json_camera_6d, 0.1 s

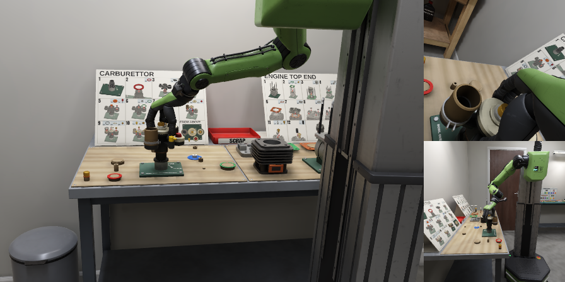R -150 -21 1149, -9 94 32, -82 -25 52, 48, tips 15 16 124, 24 81 126, 6 77 125, -10 40 66. Base. Camera 414, 4 -96 -27
{"arm": {"position": [-0.150, -0.021, 1.149], "rotation": [-0.571, 0.217, -0.792, -0.816, -0.251, 0.520], "gripper": 0.048, "thumb": [0.015, 0.016, 0.124], "index": [0.024, 0.081, 0.126], "middle": [0.006, 0.077, 0.125], "ring": [-0.010, 0.040, 0.066]}, "base": [0.000, 0.000, 0.000]}

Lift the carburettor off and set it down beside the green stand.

{"arm": {"position": [-0.150, -0.022, 1.149], "rotation": [-0.571, 0.216, -0.792, -0.816, -0.250, 0.521], "gripper": 0.029, "thumb": [0.016, 0.032, 0.122], "index": [0.023, 0.071, 0.124], "middle": [0.006, 0.069, 0.123], "ring": [-0.010, 0.040, 0.064]}, "base": [0.000, 0.000, 0.000]}
